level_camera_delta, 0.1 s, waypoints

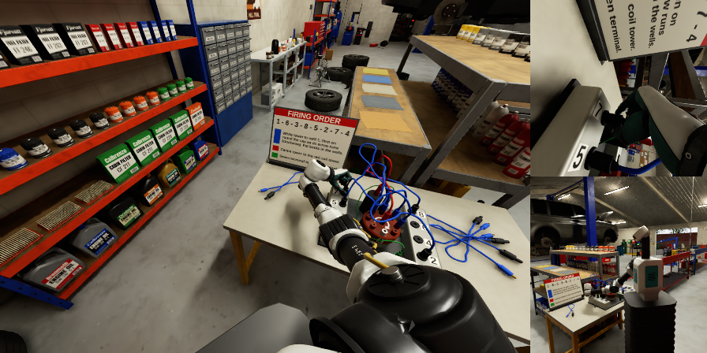R 370 620 590, 64 69 -34, 50 -3 87, 11, tips 15 28 124, 16 65 125, 7 44 69, -10 41 61, -22 40 56. Base. Head -30 42. Camera 725, 0 67 74, 100 0 0

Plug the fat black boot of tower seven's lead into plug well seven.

R500500500499500500513t501493500i499509500m500500505r500499504l500500502 B501500501 E501500
